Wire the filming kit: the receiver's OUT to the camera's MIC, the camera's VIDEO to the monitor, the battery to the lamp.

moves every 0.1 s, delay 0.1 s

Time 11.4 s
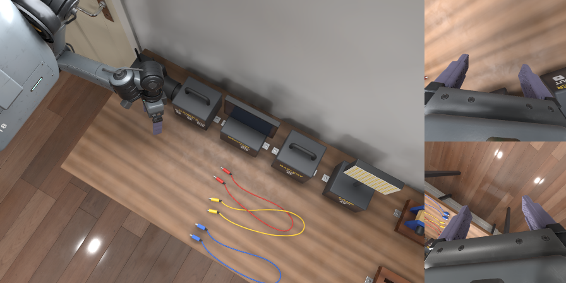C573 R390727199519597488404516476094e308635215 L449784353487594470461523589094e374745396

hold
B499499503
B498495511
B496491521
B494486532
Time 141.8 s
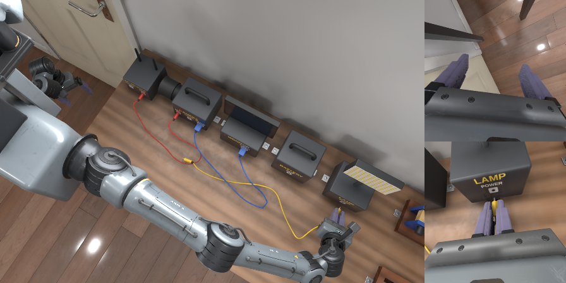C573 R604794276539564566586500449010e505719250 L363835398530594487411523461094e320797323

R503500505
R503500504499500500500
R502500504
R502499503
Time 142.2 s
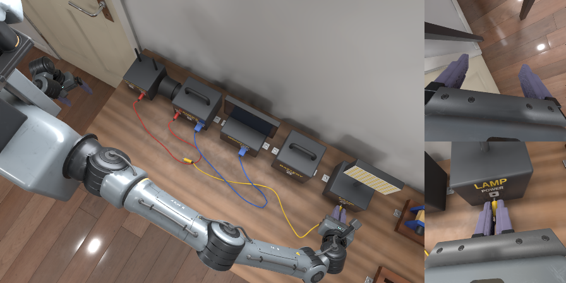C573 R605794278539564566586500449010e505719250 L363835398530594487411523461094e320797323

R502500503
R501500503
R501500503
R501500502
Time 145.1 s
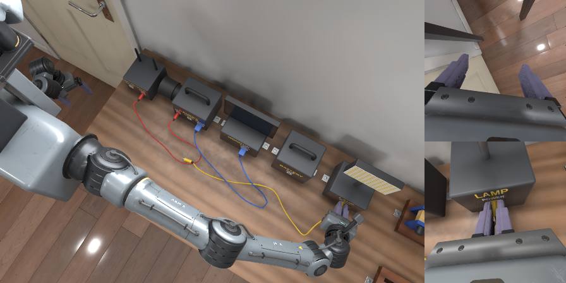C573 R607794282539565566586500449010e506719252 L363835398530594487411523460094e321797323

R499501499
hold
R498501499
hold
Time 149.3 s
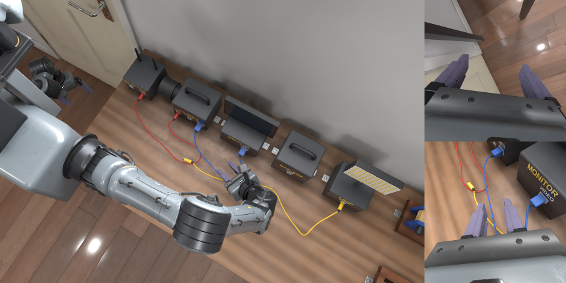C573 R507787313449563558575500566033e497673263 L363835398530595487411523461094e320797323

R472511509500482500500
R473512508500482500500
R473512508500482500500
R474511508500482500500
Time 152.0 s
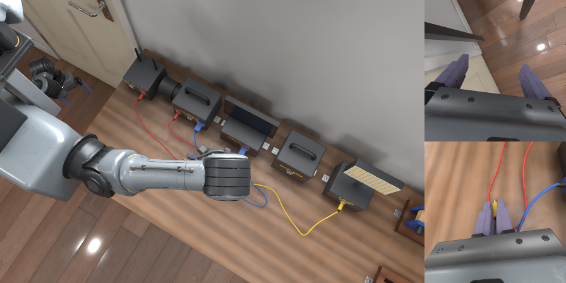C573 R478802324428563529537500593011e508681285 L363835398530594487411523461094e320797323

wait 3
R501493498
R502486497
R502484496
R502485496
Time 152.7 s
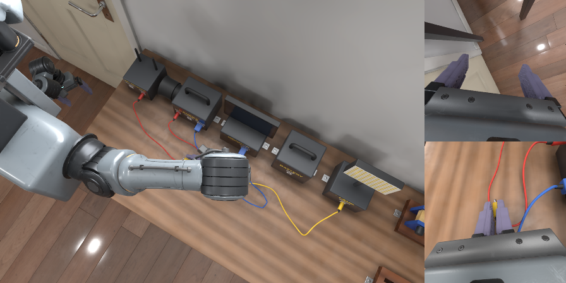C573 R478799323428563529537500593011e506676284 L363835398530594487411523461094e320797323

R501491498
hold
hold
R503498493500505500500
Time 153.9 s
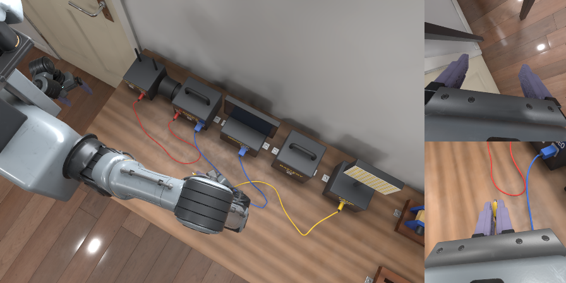C573 R488790304447563557573500568011e495669265 L363835398530594487411523461094e321797323

R517498483500517500500
R518499484500517500500
R519499485500518500500
R519499485500518500500
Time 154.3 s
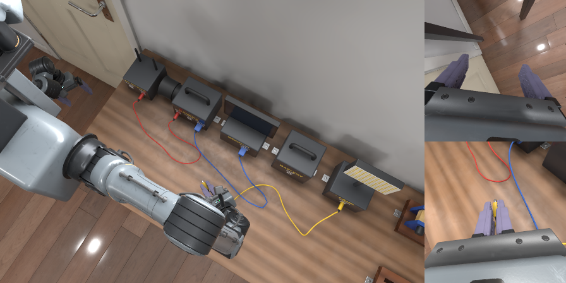C573 R496789297464563569589500546011e491670256 L363835398530594487411523461094e320797323

R519499484500517500500
R519499484500517500500
R519499484500518500500
R519499484500518499500
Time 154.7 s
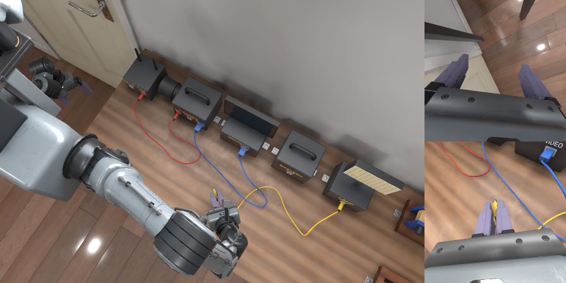C573 R504789290484563576598501521011e486672249 L363835398530594487411523461094e320797323

R520500484500518500500
R521502484500518500500
R522503484500517500500
R523506484500517500500
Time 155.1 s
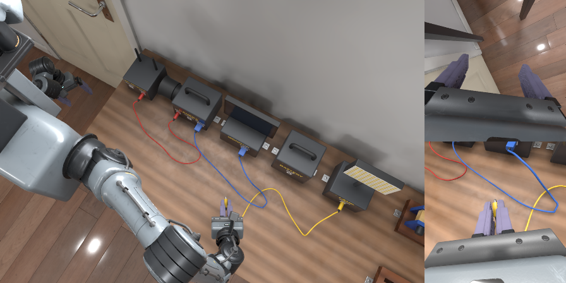C573 R513789282505563577600501493011e482674243 L363835398530594487411523461094e320797323

R524508484500518499500
R526510484500518499500
R527512485500518500500
R527514485499517500500
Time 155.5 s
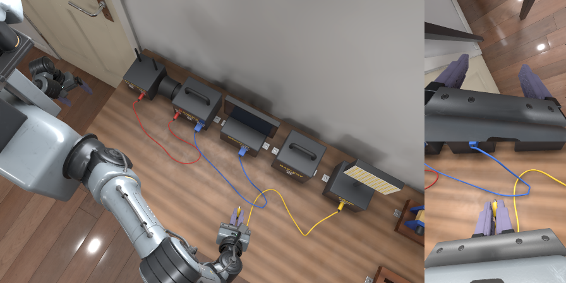C573 R524793275526563574594500467011e481679237 L363835398530594487411523461094e320797323

R524516487499515500500
R515518491500510500500
R505518497
R501511499
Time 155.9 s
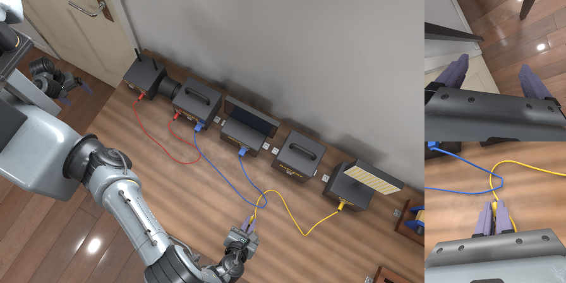C573 R533801270539563567587501450011e483686235 L363835398530594487411523461094e320797323

hold
hold
hold
R498500501
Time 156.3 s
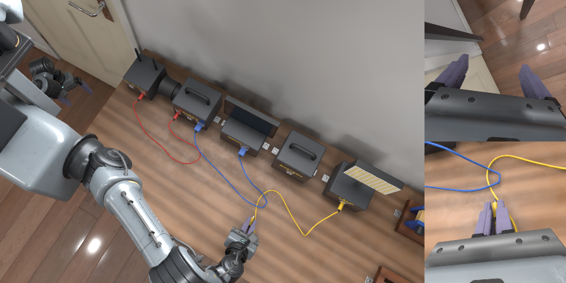C573 R533802270539563567587501450011e483687235 L363835398530594487411523461094e320797323

R497500502500500500510
hold
R499500501
R499502501
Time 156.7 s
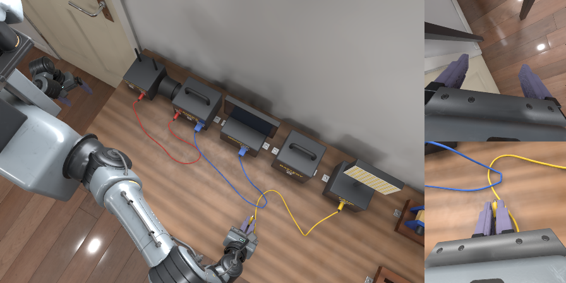C573 R532802270539563567587500450011e483687235 L363835398530594487411523461094e320797323

R500504500500500500504
R500505500500500500494
R500504500
hold
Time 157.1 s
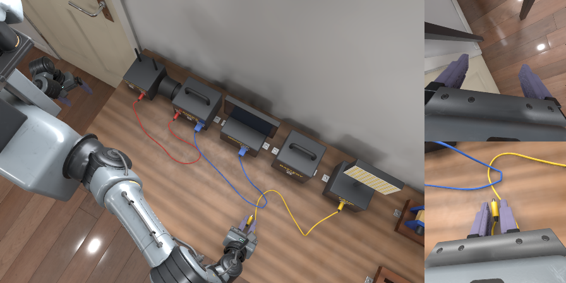C573 R532804270539563567586500450012e484688235 L363835398530594487411523461094e320797323

R498503501500500500497
hold
hold
hold
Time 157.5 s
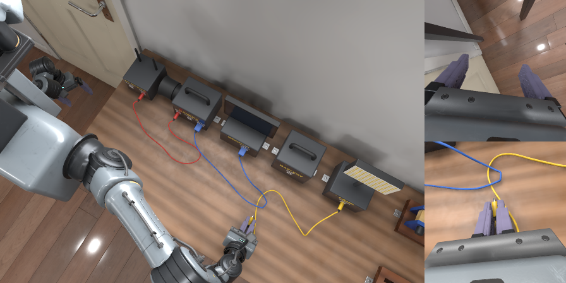C573 R532804270539562567586500450011e484688235 L363835398530594487411523461094e320797323

R499503501499500501503
hold
hold
R499503501500500500495
R498503501500500500486
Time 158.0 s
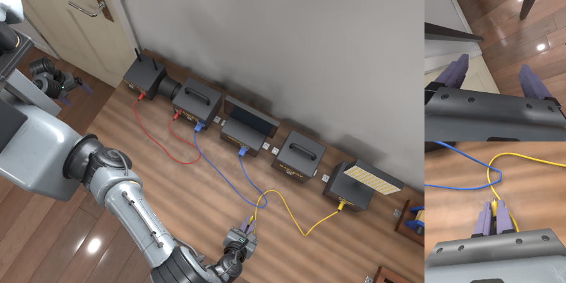C573 R532804270539563567586500450014e484688235 L363835398530594487411523461094e320797323

hold
hold
hold
hold
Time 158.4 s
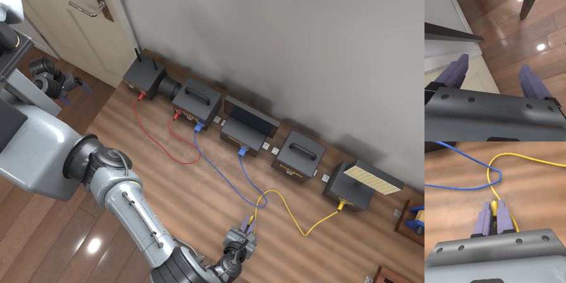C573 R532804271540562567586500450011e484688235 L363835398530594487411523461094e320797323

hold
hold
R500491501
R500479501
R504472504
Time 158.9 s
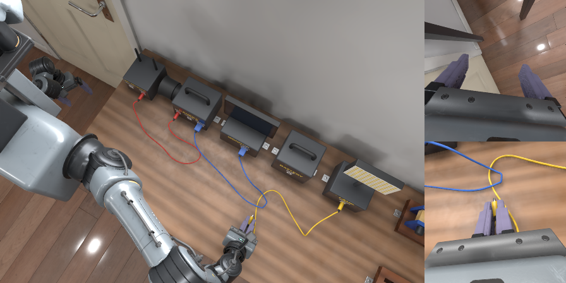C573 R532799271539563567586500449010e482684236 L363835398530595487411523461094e320797323

R509471508
R516473515
R522478521
R528487527
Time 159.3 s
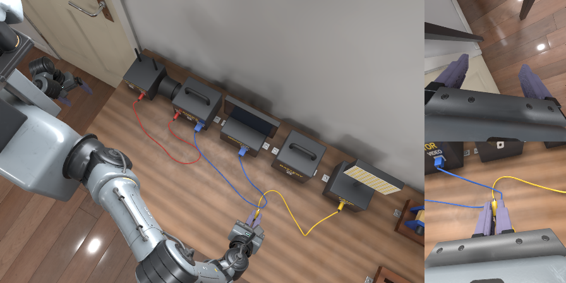C573 R539788277539563567586500450010e479675239 L363835398530594487411523461094e320797323

R532495530
R532505531
R530512530
R527517529
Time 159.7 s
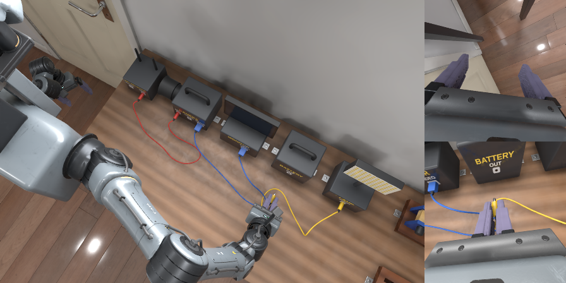C573 R553789290539563567587500450010e486680242 L363835398530594487411523461094e320797323

R523516527
R517510523
R512503518
R506500510500500500500
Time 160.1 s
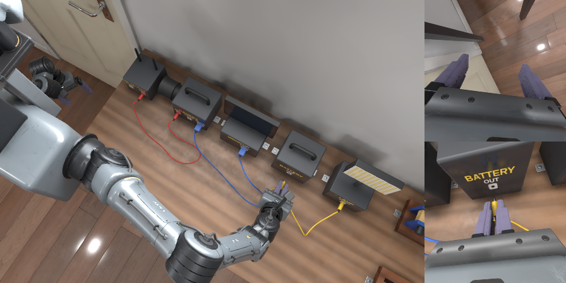C573 R561794301539563567586500450010e492687244 L363835398530595487411523461094e320797323

hold
R500500500
hold
R500500501
R501500502
R501501503
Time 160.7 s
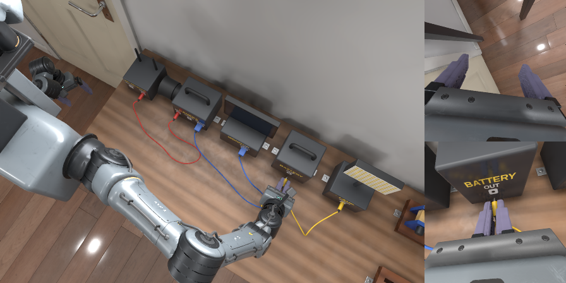C573 R561794302539563567586500450010e492687244 L363835398530594487411523461094e320797323

R502500503
R502500504
R502500504
R502500504
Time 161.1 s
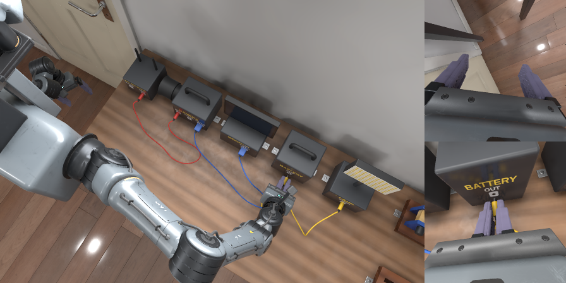C573 R562794303539563567586500450010e493688244 L363835398530594487411523461094e320797323

R502500503
R502500502
R502500502
R501500503
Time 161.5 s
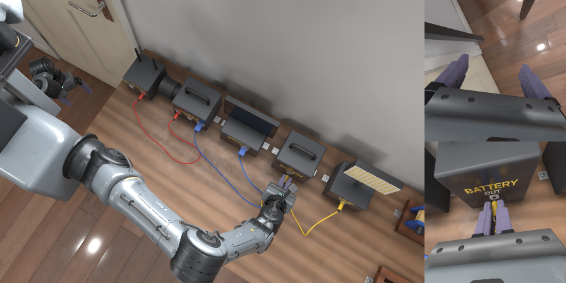C573 R563794305539563567586500450010e493688244 L363835398530594487411523461094e320797323

R501500503
R502500504
R503500505
R503499506
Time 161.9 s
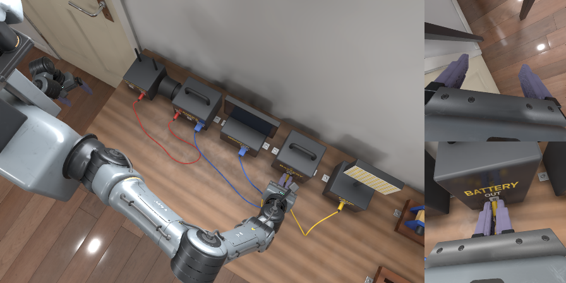C573 R564794305539563567586500450010e494688244 L363835398530594487411523461094e320797323

hold
hold
hold
R503499506
R504499508
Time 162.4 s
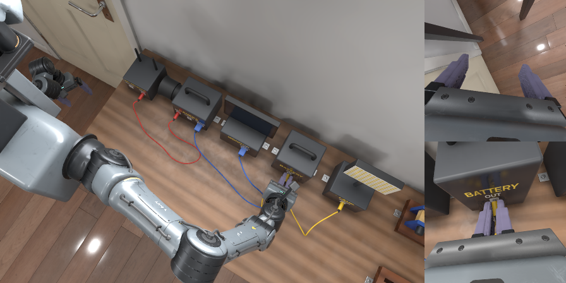C573 R564794306539564567586500450010e494688245 L363835398530594487411523461094e320797323

R505499509
R506498510
R506498511
R505497510
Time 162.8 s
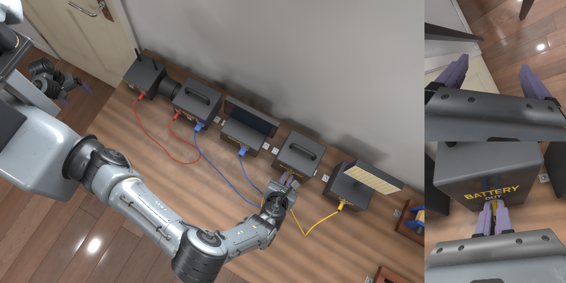C573 R564794307539564566586500450011e494688245 L363835398530595487411523461094e320797323

R506496511
R507496512
R507496513
R507496512
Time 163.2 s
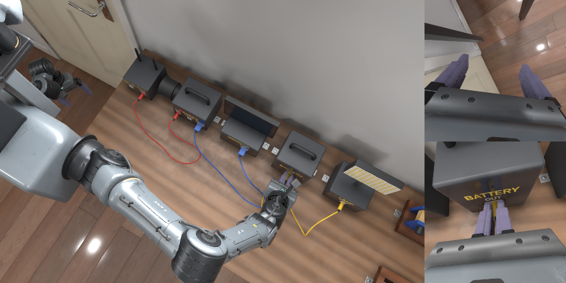C573 R564794307538565566586500449010e494688245 L362835397530595487411523461094e320797323

R506497510
R504498507
R502499505
R501499503
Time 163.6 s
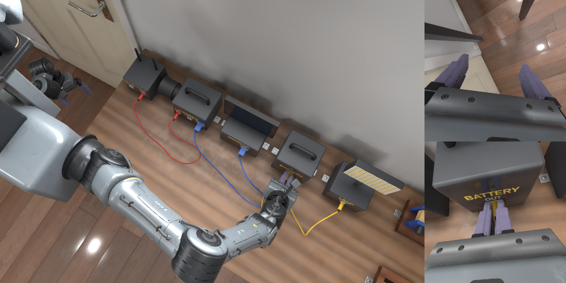C573 R564794307539564566586500450010e494688245 L363835398530595487411523460094e320797323

R501499502
hold
hold
R500500501
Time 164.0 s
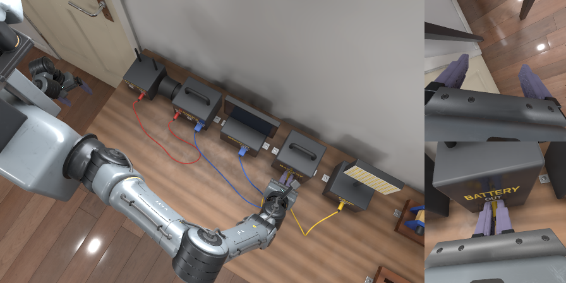C573 R564794307539563567586500450010e494689245 L363835398530594487411523460094e320797323

R499500499
hold
hold
hold
R499500499500500500515
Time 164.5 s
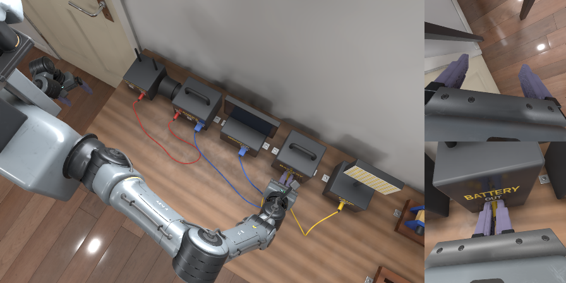C573 R564794307540563567586500449010e494689245 L363835398530594487411523461094e320797323

hold
hold
hold
hold
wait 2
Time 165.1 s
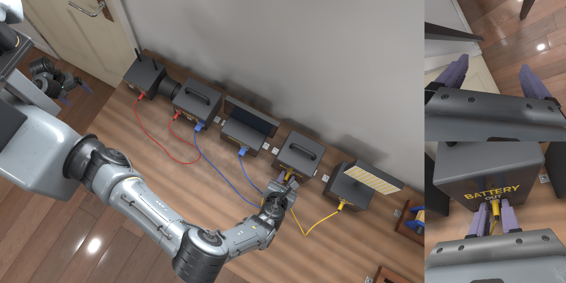C573 R564794306539563567586500450025e494689245 L363835398530594487411523461094e320797323

hold
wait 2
R496493493e493495495
R492486485
R489482481
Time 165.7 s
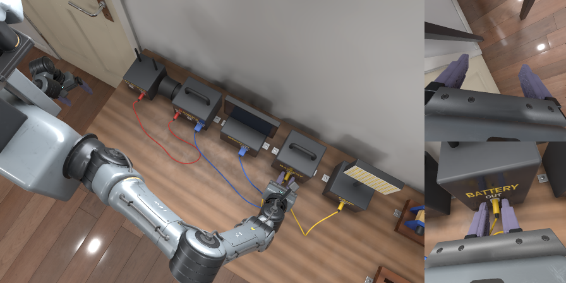C573 R562791303539563567586500449025e491686243 L363835398530594487411523461094e320797323

R489480480500500500534
R488480480
R488479478
R486477475
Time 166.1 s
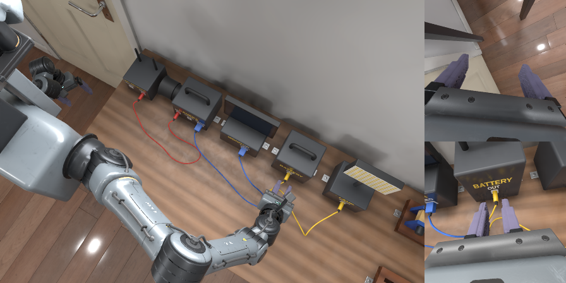C573 R557782294540563567586500449041e483677241 L363835398530594487411523461094e320797323

R485475474
R486479477
R490484483
R495492491
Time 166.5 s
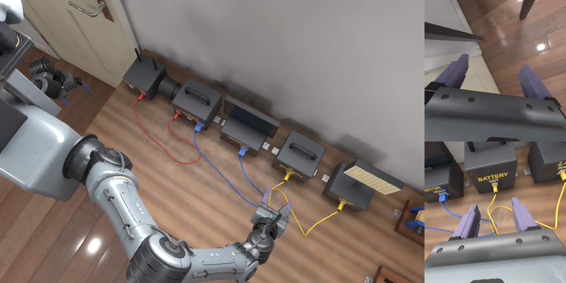C573 R551773284540563567586500449059e474669240 L363835398530594487411523461094e320797323

hold
hold
hold
R500500500
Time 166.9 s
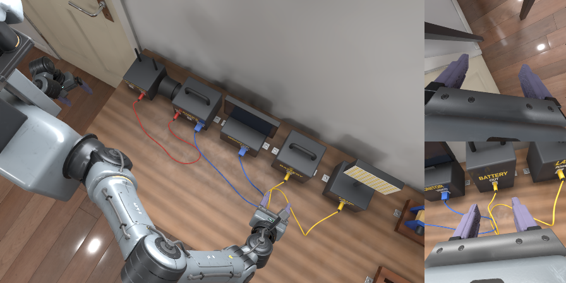C573 R551772284539563567586500449059e474669240 L363835398530594487411523461094e320797323

hold
hold
hold
hold
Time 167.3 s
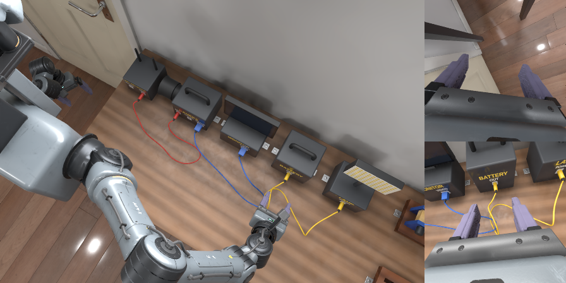C573 R551772284539563567586500450059e474669240 L363835398530594487411523461094e320797323

hold
hold
hold
hold
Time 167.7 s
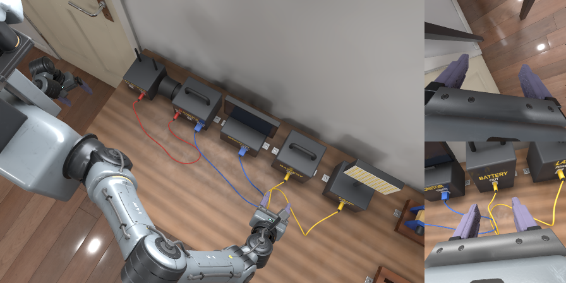C573 R551772284539563567586500450059e474669240 L363835398530594487411523461094e320797323

done
